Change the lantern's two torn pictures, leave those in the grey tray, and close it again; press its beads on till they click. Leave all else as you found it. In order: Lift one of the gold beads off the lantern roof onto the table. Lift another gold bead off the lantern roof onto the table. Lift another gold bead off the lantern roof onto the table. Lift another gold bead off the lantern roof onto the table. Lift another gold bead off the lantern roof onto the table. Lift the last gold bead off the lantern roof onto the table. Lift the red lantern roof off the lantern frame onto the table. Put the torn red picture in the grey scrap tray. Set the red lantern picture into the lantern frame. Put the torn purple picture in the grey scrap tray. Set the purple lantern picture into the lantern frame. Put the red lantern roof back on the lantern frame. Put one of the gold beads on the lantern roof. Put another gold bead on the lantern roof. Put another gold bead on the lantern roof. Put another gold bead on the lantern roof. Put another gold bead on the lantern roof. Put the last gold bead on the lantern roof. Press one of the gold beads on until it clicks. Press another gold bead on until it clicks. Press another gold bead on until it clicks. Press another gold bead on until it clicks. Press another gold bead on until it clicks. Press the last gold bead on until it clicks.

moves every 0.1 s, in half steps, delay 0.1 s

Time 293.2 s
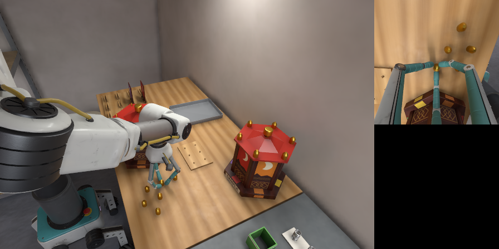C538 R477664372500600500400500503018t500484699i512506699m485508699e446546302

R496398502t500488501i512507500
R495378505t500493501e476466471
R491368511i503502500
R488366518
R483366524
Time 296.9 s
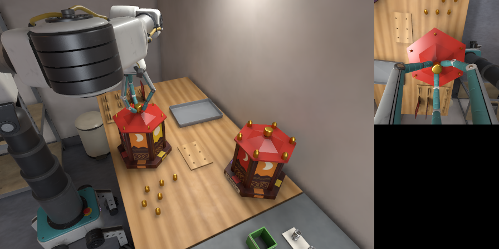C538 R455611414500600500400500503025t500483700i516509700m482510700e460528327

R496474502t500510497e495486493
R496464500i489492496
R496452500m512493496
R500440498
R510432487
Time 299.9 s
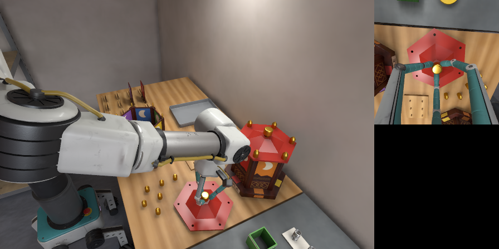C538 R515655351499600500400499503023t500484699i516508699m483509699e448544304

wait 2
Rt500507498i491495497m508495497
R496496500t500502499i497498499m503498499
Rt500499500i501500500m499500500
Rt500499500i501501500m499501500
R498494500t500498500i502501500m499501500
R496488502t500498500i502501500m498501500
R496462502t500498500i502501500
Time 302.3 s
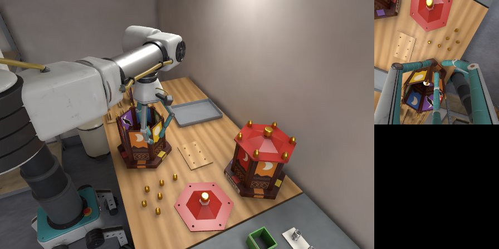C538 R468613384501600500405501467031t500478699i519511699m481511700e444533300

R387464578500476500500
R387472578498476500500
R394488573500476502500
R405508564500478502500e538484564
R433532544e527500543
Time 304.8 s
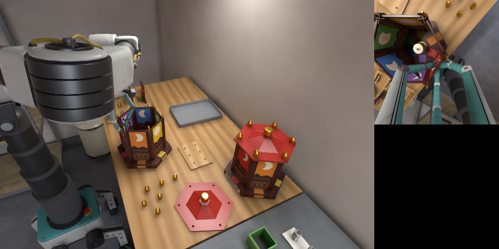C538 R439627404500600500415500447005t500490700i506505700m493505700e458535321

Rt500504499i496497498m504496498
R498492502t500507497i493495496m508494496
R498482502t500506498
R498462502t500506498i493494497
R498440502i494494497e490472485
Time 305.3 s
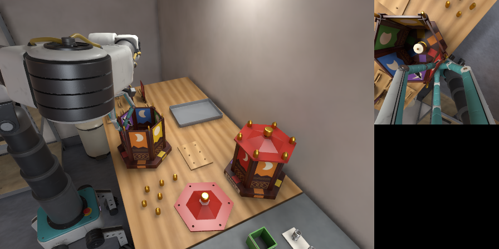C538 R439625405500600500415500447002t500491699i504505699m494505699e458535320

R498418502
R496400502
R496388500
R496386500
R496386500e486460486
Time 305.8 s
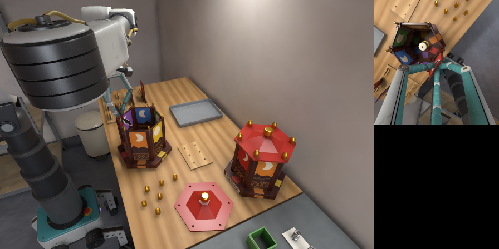C538 R439607405500600500415500447002t500491699i504504699m495504699e456528319

R496386500e486458488
R503396512502500498500e489460495
R515418526503502494500
R536448550507504489500
R557478576508504485500
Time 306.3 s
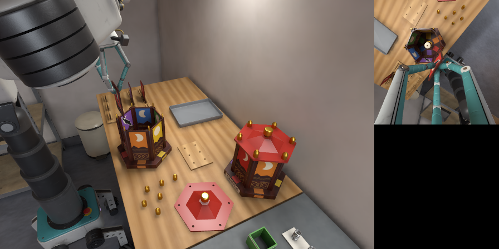C538 R442586408503600502415504448002t500491699i504504699m495504699e455518320

R574502594512506480500
R581518603512506478500e525494559
R583528603512506478500e524498564
R583536603512506478500e522500568
R583542603512506480500
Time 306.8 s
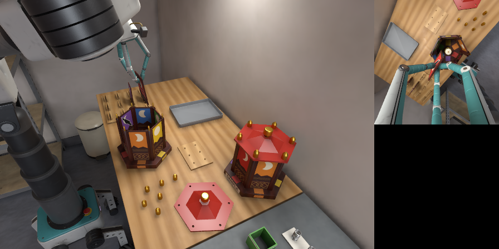C538 R460589429517598509414519453002t500491699i504504699m495504699e461516335

R583544603512504480500t500506498i494495498m507496498
R581546601512504480500
R580550599512504478500
R578554599510506479500
R578556599510506481500e514528579
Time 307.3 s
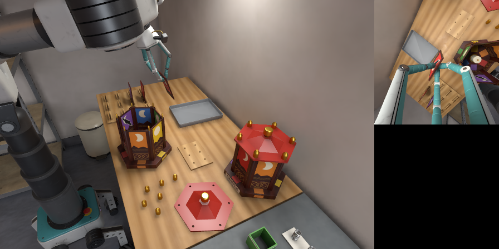C538 R479599451530594515416534458002t500491699i505504700m495504699e465520352

R578558599510506481500e510528581
R578558597510504481500
R578562595510504481500
R576564596510504481500
R576568596510506481500
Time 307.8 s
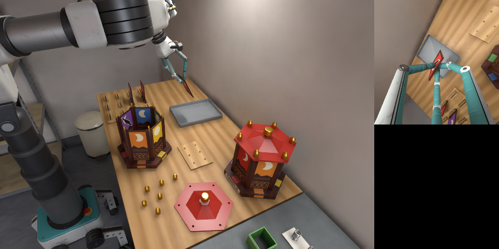C538 R497612471542589519419546463002t500491699i505504700m495504699e466527371

R574572594510506479500
R571580588510504479500
R567586585510504479500
R555588570508504483500e479566579
R538586550507502487500e480556565
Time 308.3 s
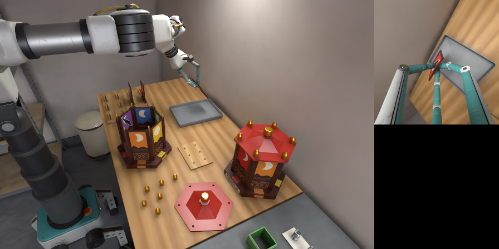C538 R512627489553582522425558468002t500491699i505504700m495504699e464537387

R521566528e486546538
R507538511
hold
R498502500
hold
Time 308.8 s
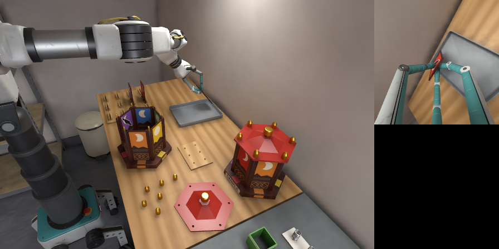C538 R516637494557579524427561470002t500491699i505504700m495504699e462545395

hold
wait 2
R496514498500502500500
R494532497
R489548495
R485552496
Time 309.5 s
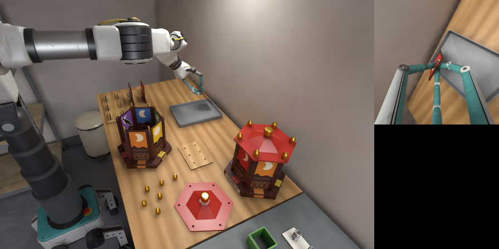C538 R516640493557579523427561471002t500491699i505504700m495504699e462547395

R479550492
R473548489
R469546490
R468546488
R471546491i494496497m507494497
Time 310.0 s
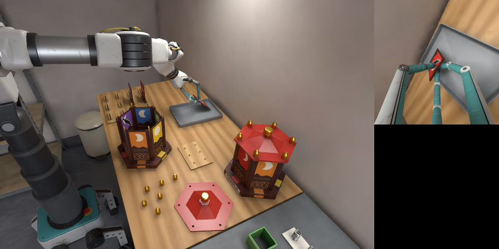C538 R512652491557579523427561471002t500491699i505504700m495505699e461553396

R477542493i493494496
R483530496
hold
hold
hold
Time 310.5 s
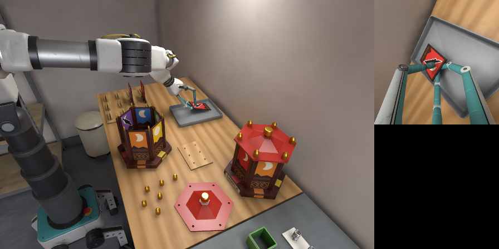C538 R509658490557578524427562471004t500490699i505505700m495506700e460556396

hold
Rt500506498i496495497m505494497
R496500498t500498500i503499499m497499499
Rt500491500i512504499m489504499
Rt500489501i514506500m486506500
R496498498t500490500i514506500m486506500
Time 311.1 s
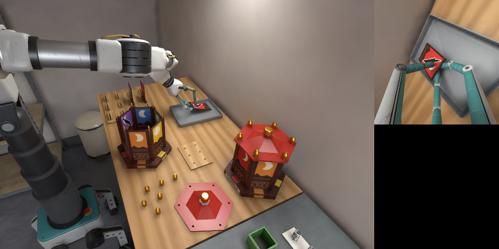C538 R508659490557579523427562471016t500484699i511507699m489507699e460556396

R492496499t500495500i506503500m494503500
R481494494t500499500
R473492491i499500500m501499500e503490496
R469488490e505484491
R469478490
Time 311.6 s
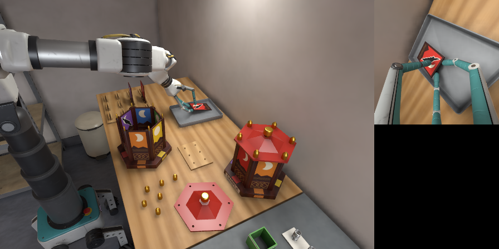C538 R505659489557579523427562471033t500477700i520512699m480511699e461556395

R475456493
R478434499498502502500
R467414510495502511500
R444408521492500519500
R423410531489500526500
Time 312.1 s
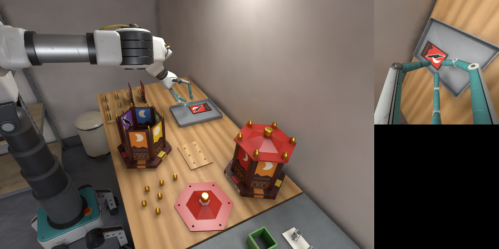C538 R498646489553582522424558470032t500477700i519511699m481511699e462547393

R408418537489500527500
R398426540487500530500
R394434541487500530500
R390440543487500530500
R388448544487500530500e475484557
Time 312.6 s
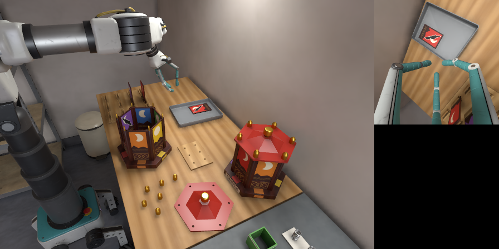C538 R477631496535593514414538466032t500477700i519511699m481511699e460541401

R387452546487500530500
R387458546488500532500
R385466546488500532500
R385476546488500534500
R392494541488500532500
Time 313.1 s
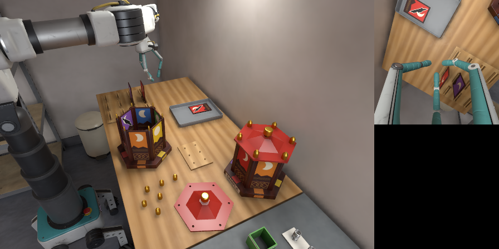C538 R454624505516599506408517464032t500477700i519511699m481511699e454539411

R408510535489500527500
R436530524492500519500
R463542514
R483536506
hold
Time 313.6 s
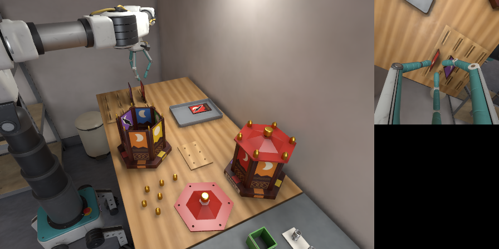C538 R438629510500600500407500464032t500477700i519511699m481511699e447545422

hold
hold
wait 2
R502514504500498500500t500503500i499499500m502499500
R505530505500496500500t500505500i497498500m504498500
R505544505t500505500
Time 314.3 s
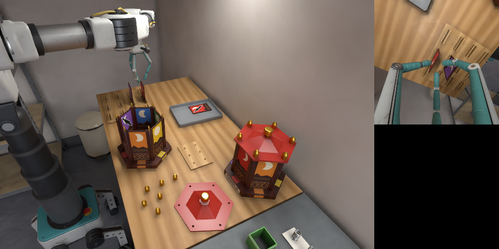C538 R439632510500600500407500463030t500479700i519511699m482510699e447548422

R502546504500496500500t500505500i497498500m503498500
R498540502t500505500i497498500m503498500
R498532500t500505500i497498500m503498500
R496520500t500505500i497498500m503498500
Rt500505500i497498500m503498500
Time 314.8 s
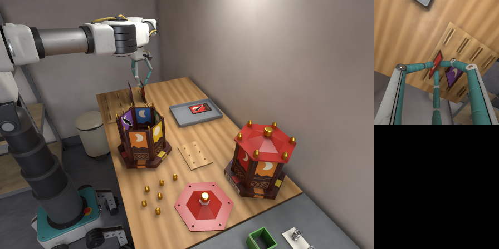C538 R439640511500600500408500461017t500487700i514508699m487507699e445552423

Rt500505500i497498501m503498501
Rt500505500i497498501m503498501
R498498500t500501500i496498500m500501500
Ri495497500m499500500
Rt500499499i494496499
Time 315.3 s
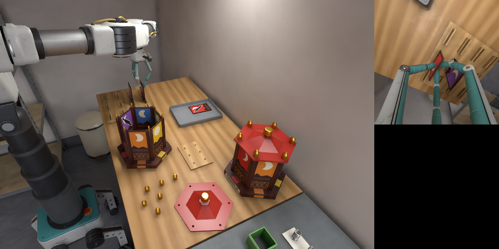C538 R439641511500600500408500461009t500492700i510506700m489507700e445552423

R498496500t500503499i498498499m502498499
R496486500t500510497i493495496m510494496
R496472500t500517494i487491493m518490493
R498450498t500518493i482487491m519488492
R497430490i485486492m513488493
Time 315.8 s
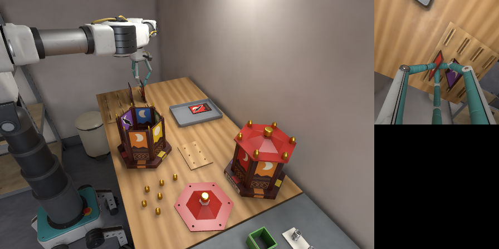C538 R439639511500600500408500461002t500493699i505505698m495506698e446550423

R498410468500498500500t500517493i485486492m511487494
R497400442500496500500
R498398416i486486492
R498404398498494500500i483488491m516489492
R497410388498494502500
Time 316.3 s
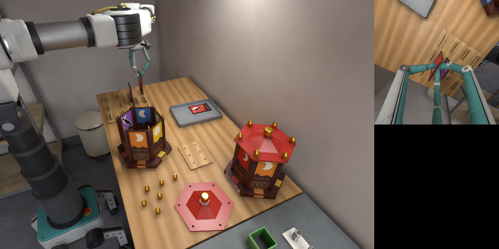C538 R439622503500600501408500460000t500493699i504505698m495505698e453542414

R496418382498494502500
R496424380
R497430377498496500500
R495434376498494500500
R497436373498494500500
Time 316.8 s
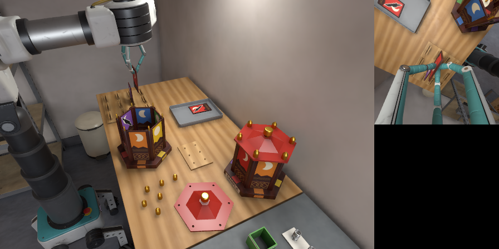C538 R439605478500600501410500457000t500494699i504505698m496505698e463532392

R497440371498494500500
R496444369
R496448368498494500500
R494450368
R496454366496494500500e492486368
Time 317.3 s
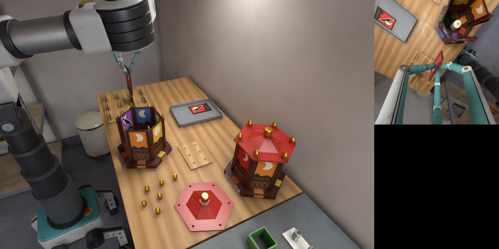C538 R439592448500600501412501453000t500494699i504505698m496505698e467526361

R496460366496494502500e484490365
R496466366498494500500m515487492
R496474364498494500500
R496490369498494500500
R496506382m515489492
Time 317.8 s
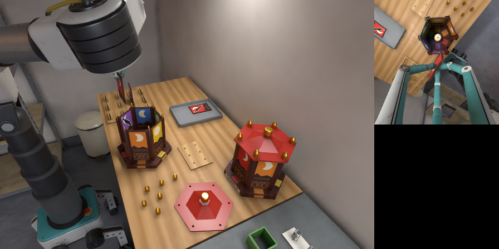C538 R439585422500600501414501449000t500494699i504505698m496505698e463525338

R496530414498496500500
R496542448
R495536478
hold
R496506500498500500500
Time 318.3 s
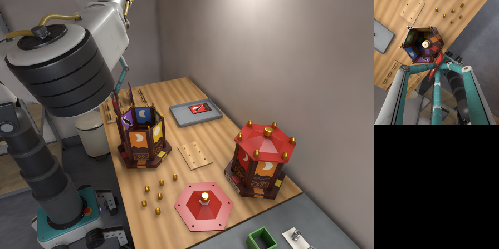C538 R439590404500600501415500447000t500494699i504505698m496505698e457530319

hold
hold
hold
R498504500504500498500
R500510500506502497500
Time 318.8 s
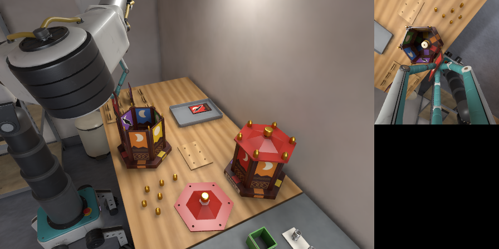C538 R439592404500600500415500447000t500494699i504505698m496505698e457531319

R500520498508502497500
R500526498506502497500
R498530500
R498530502
R498526502
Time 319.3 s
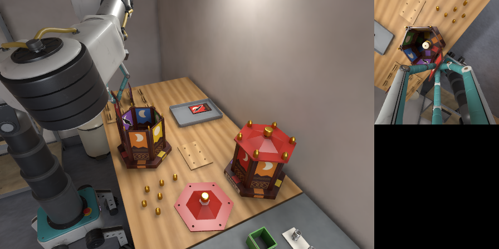C538 R440597404501600504415503448000t500494699i504505698m496505698e455534316

R498522502e493502489
R498518500e493500489
R496516500e493502491
R496510500e494508487
hold
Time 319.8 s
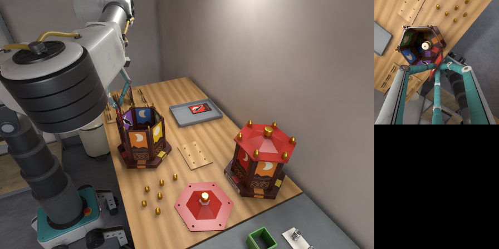C538 R440602404501600504415503448000t500494699i504505698m496505698e455534315

hold
hold
hold
hold
R496516502
R496538502
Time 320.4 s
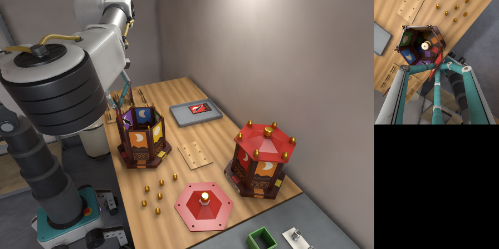C538 R440602404501600504415503448000t500494699i504505698m496505698e455535315

R496560502
R498572502502500498500
R498580500
R496580500
R496572500
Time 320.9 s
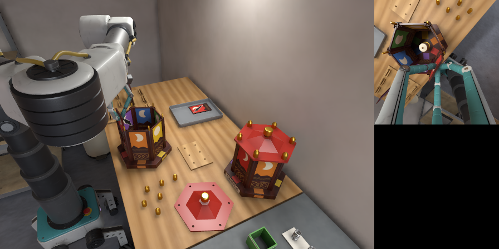C538 R440618404502600504415504448000t500494699i504505698m496505698e455541315

R498560502
R498544502e496514497
R498530502500500500500e497504494
R498516502e495504495
Re495502491
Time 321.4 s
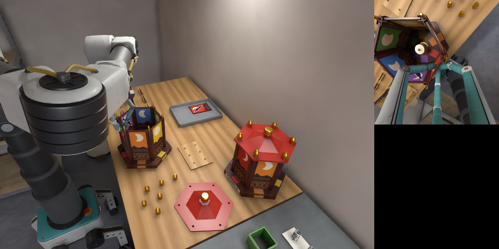C538 R440627404502600504415504448000t500494698i504506698m496506698e455544316

Rt500515494m514487493
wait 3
Rt500508497i492493496m507493497
R498500502t500501500i500500501m500500501
Rt500499500i501500500m499500500
Rt500498500i501500500m499500500
R498496500t500498500i502500499m498500499
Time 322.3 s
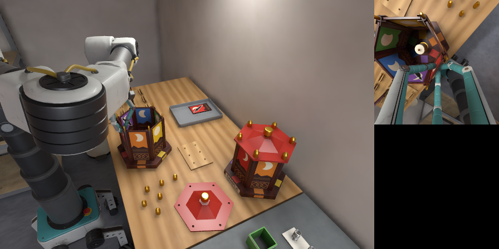C538 R440627405502600504415504448005t500492699i506507699m494507698e455544316

R498488500t500497500m498500500
R498464502t500491500i509503500m490503500
R496440502500502500500t500487501i515505501m484505501
R495426511500514500500i515504501m485505501
R494426517498530500500i506501501m494502501
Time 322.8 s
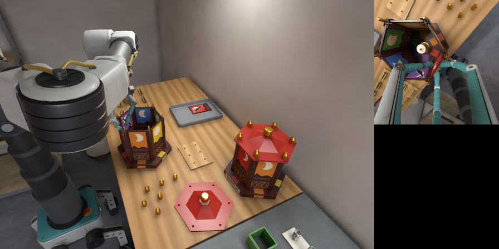C538 R440621405502600504414504449028t500481699i517511699m482511699e455543315

R494440531498548500500m501499501
R495454541496562502500t500499500e523480544
R494468547498570502500m502499500e524480549
R494478551498574502500
R494486551498574502500
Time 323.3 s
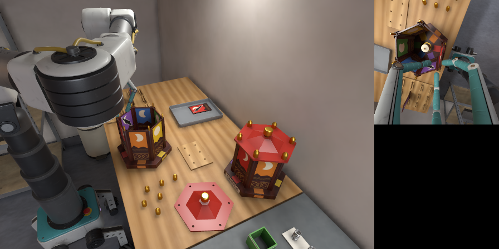C538 R440611412502600502401503485033t500478700i520511700m480511700e459538323

R494490551498574502500
R494496551498574502500
R496504547498570502500
R494518535500554502500
R497530523500534502500
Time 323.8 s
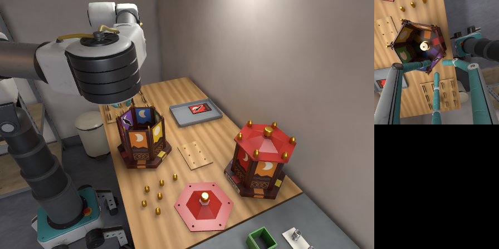C538 R439611422501600500408501540032t500478700i520511700m481511700e464538338

R497526510500518502500
hold
R496504502
hold
hold
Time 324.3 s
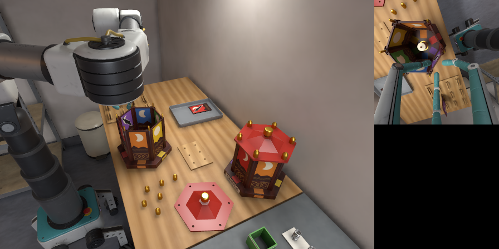C538 R439614424500600500412500547032t500478700i520511700m481511700e465540339

hold
R496516500t500506500i495498500m504497500
R496536498
R496552498t500506500i495498500m504497500
R496556498500500498500t500506500i496497500m504498500
R498548500t500506500i496497500m504498500
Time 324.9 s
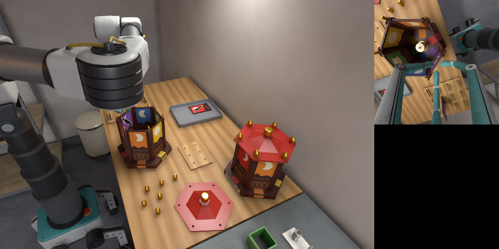C538 R439622423500600500412500547020t500485700i514509700m485508699e465543339

R496536500t500506500i496497500m504498500e497514494
R498520500t500506500i495497500m504498500e497506492
R496510500t500506500i495497500m504498500e499498490
Rt500501500i495497500m504497500e499502490
Ri495496500m500499500
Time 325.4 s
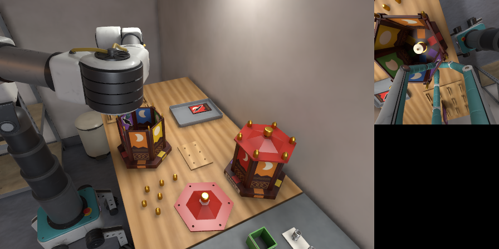C538 R439627423501600500412501547007t500492700i508506700m491506700e465545340

Ri495496499m499500500
Rt500504499i498498499m502498499
Rt500508497i493495496m508495497
R498496500i493494496
R498488500
R498474500m504495498
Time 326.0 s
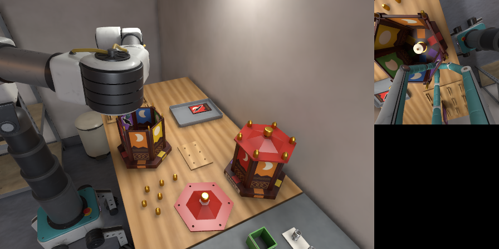C538 R439627423501600500412500547003t500492700i504505699m494505699e465545340

R496450502i495494498
R496428502
R496408500
R496396500e499452488
R496390500e497446490
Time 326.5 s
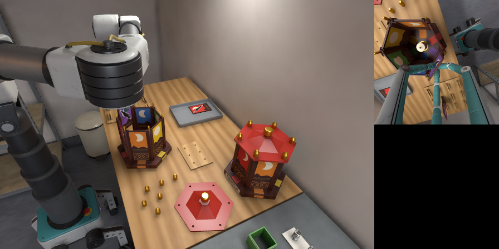C538 R439616423501600500412501547003t500492700i504505699m494505699e465541339

R496386500500500500500e495446495
R496386502t500507498i496493497e495448495
R500388504500498500500
R512406515497492494500
R530432529495484489500
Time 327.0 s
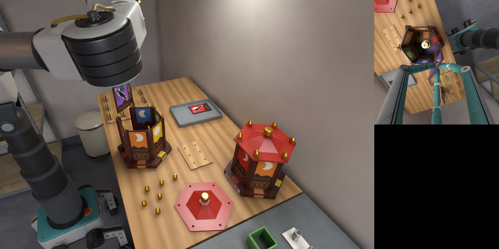C538 R439593423501600501412500547002t500492700i504504699m494505699e464529339

R557466552492474481500
R579498569489466475500
R594522577489462473500
R598538579491462473500
R598548577495464472500e504506554
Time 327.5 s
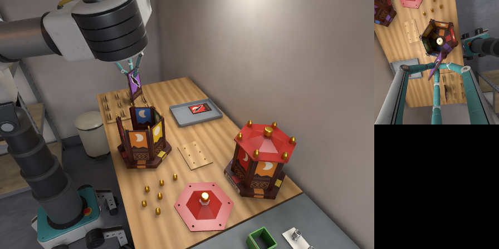C538 R452587433513599496405514529002t500492700i504504699m494505699e466524352

R598554575497466472500
R598560575499466472500
R595564573499466472500t500508497i497493498m503495498
R593568573501466472500
R593570571503466471500
